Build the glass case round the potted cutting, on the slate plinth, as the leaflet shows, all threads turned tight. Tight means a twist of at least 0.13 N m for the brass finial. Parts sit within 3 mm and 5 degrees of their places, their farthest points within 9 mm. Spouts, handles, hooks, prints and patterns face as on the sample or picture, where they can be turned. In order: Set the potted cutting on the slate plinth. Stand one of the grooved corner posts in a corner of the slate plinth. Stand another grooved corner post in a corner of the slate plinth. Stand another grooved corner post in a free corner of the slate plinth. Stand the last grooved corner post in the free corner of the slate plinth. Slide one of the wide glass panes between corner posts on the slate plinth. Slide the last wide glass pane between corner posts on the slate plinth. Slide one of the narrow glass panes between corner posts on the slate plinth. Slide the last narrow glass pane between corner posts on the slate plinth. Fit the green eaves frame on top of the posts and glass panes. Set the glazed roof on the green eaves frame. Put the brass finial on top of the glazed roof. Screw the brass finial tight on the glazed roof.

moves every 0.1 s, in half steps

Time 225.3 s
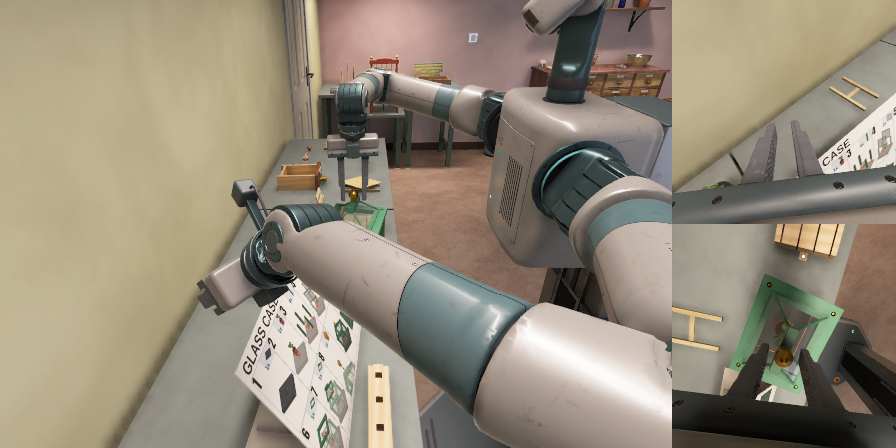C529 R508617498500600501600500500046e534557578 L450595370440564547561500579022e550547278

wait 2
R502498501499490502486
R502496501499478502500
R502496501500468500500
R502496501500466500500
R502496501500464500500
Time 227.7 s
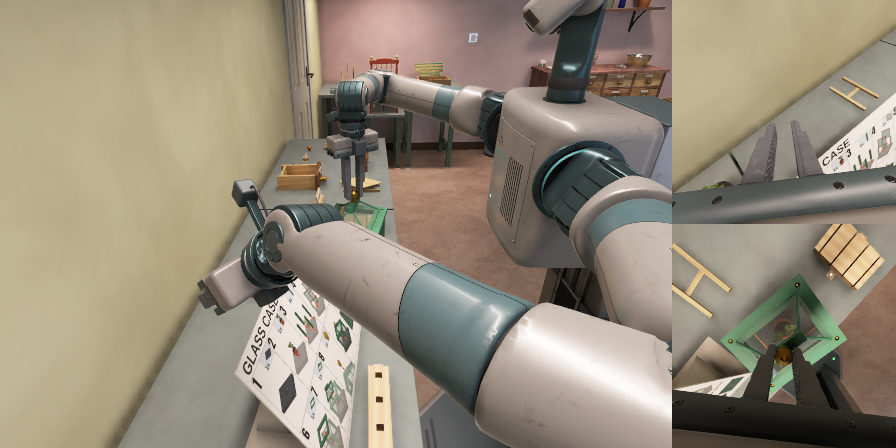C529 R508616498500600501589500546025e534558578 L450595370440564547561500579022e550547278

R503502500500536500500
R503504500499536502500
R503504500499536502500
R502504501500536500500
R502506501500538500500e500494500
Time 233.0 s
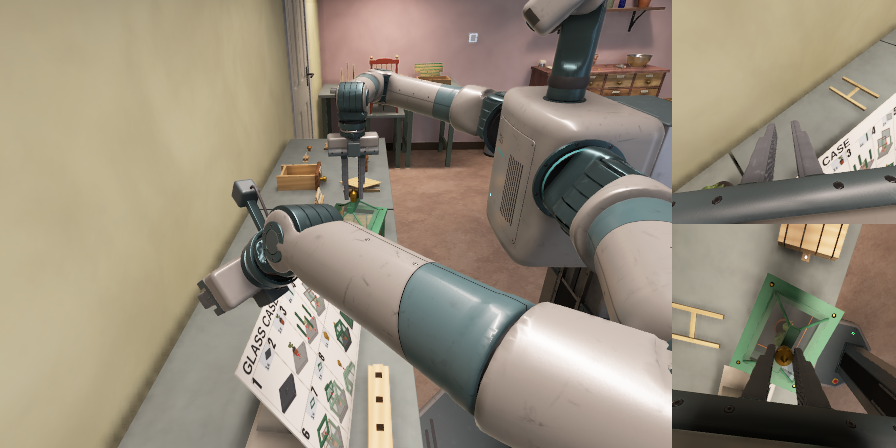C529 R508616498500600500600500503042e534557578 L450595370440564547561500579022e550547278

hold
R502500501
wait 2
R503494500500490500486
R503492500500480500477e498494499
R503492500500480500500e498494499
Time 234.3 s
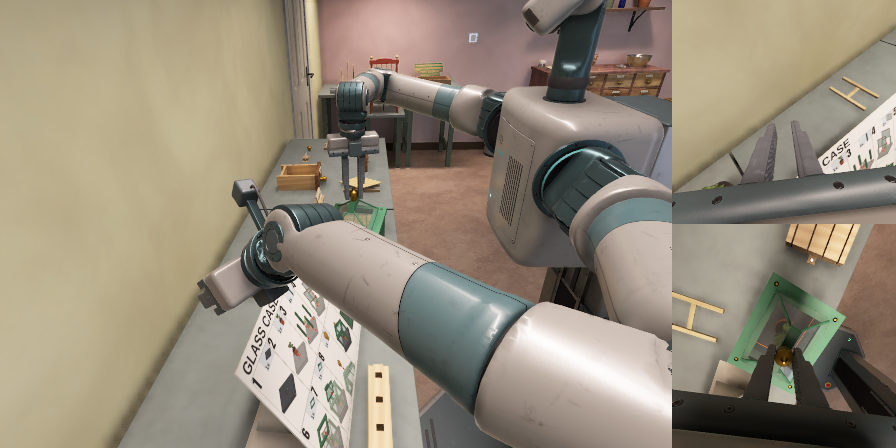C529 R508616498500600500599500513025e534557578 L450595370440564547561500579022e550547278

R503498500500522500500
R503498500500522500500
hold
hold
hold
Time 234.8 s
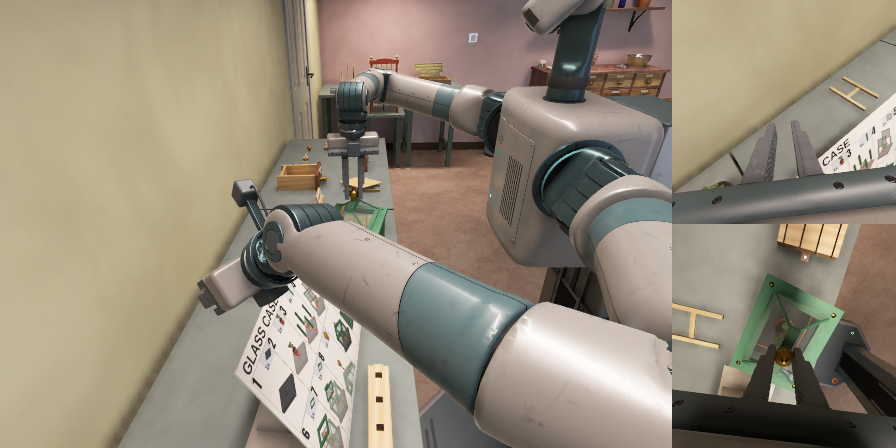C529 R508616498500600500600500503025e534557578 L450595370440564547561500579022e550547278

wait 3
R502502501
R502504501
R502504501500504500500
R502504501500506500500
R502502501500512500500
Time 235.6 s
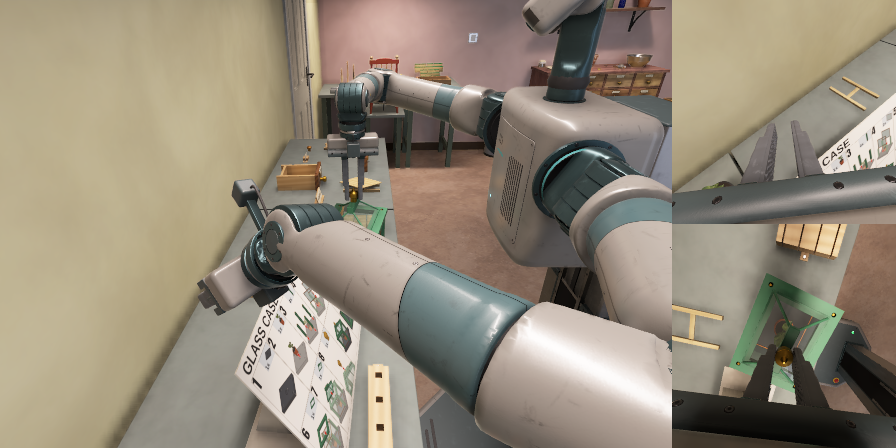C529 R508617498500600500600500501025e534557578 L450595370440564547561500579022e550547278

R502502501500516500500
hold
hold
hold
hold
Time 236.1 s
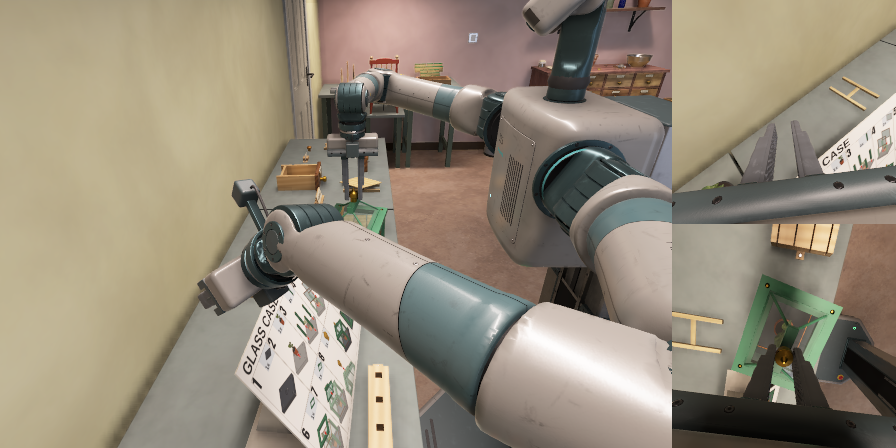C529 R508617498500600500600500496025e534557578 L450595370440564547561500579022e550547278

R503502502500502500521
hold
hold
R503498500
hold
hold
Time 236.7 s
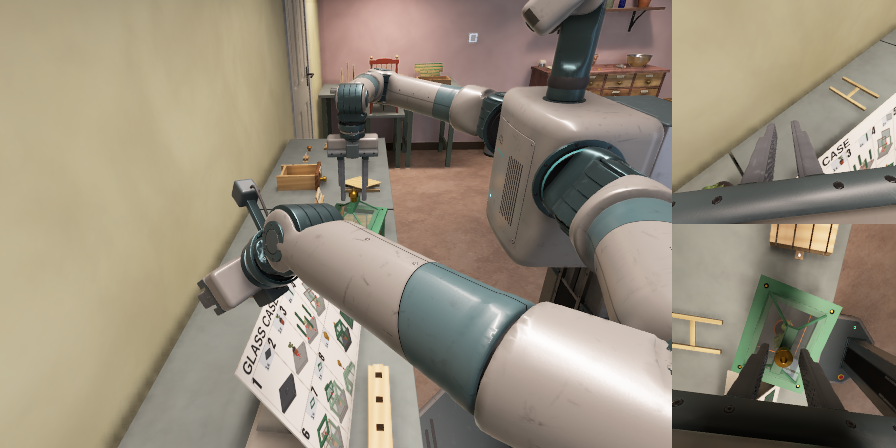C529 R508617498500600500600500495046e534557578 L450595370440564547561500579022e550547278

R502498501
R502496501
R502484501
R502468501
R502444501
R503424500
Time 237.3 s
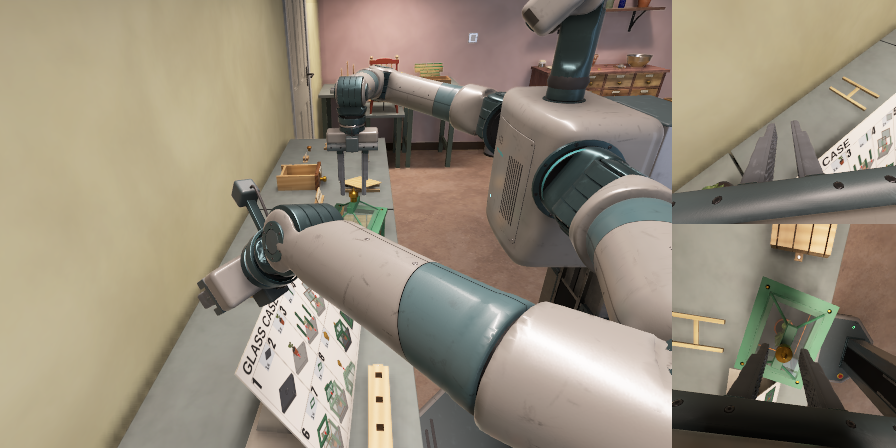C529 R508612498500600500600500495046e534555578 L450595370440564547561500579022e550547278

R503412500
R503410500e505436493
R503422500e509432494
R503438502e511440495
R503462502
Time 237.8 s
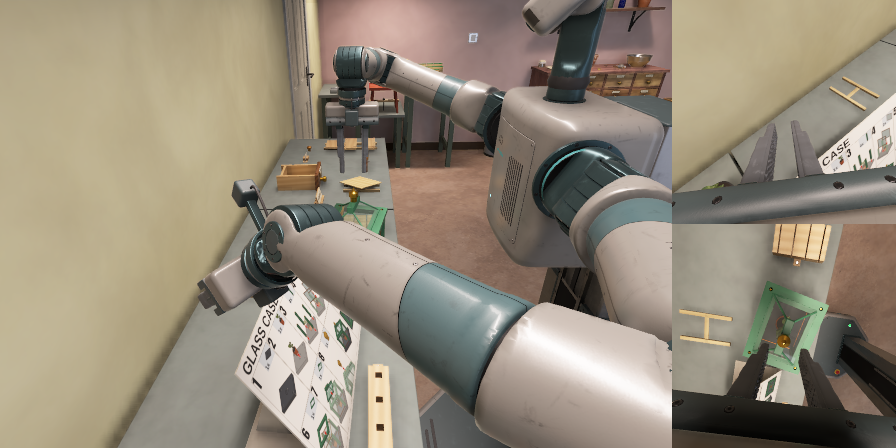C529 R508596498500600500600500495046e535543577 L450595370440564547561500579022e550547278

hold
R502494501
hold
hold
hold
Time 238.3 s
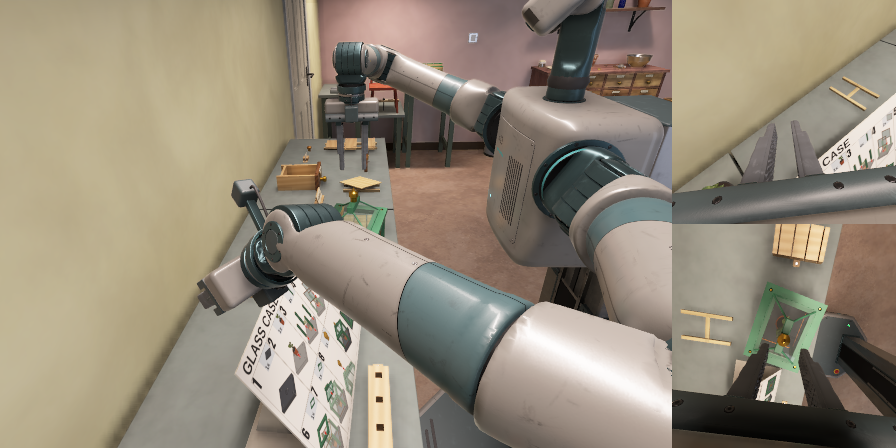C529 R508595498500600500600500495046e535541577 L450595370440564547561500579022e550547278

hold
hold
hold
hold
hold
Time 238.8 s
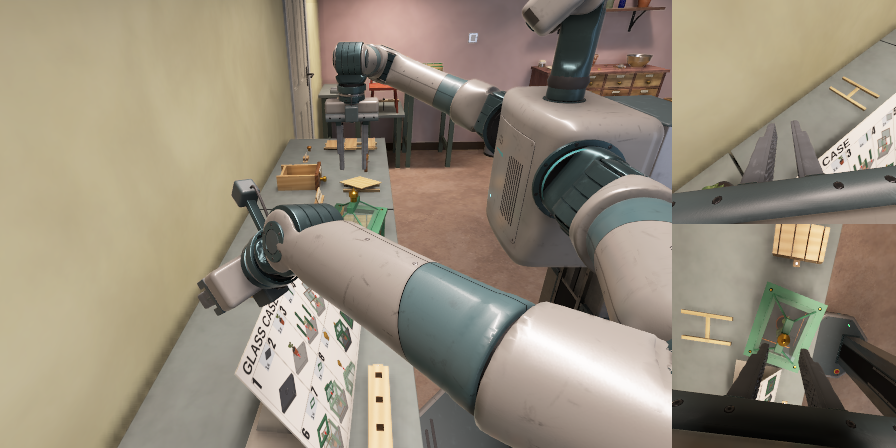C529 R508594498500600500600500495046e535541577 L450595370440564547561500579022e550547278

done
